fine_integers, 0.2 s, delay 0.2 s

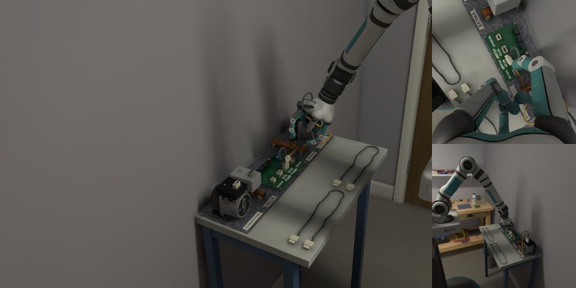R 590 -46 153, 36 29 -89, 23 -95 -22, 39, tips 0 28 100, 35 -11 147, 16 22 108, -16 22 108, -21 -7 147. Base. Camera -16 1241 1010, 52 -68 -52, -82 -56 -9
58993,-4575,15262,-28085,-2606,-5797,3892,0,2778,9995,3497,-1138,14676,1614,2196,10824,-1605,2215,10815,-2140,-655,14677,0,0,0

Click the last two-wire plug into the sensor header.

61931,-2770,14348,-27581,-2046,-5852,3884,0,2785,9986,3493,-1134,14697,1606,2177,10878,-1599,2191,10889,-2170,-635,14645,-9,15,-1
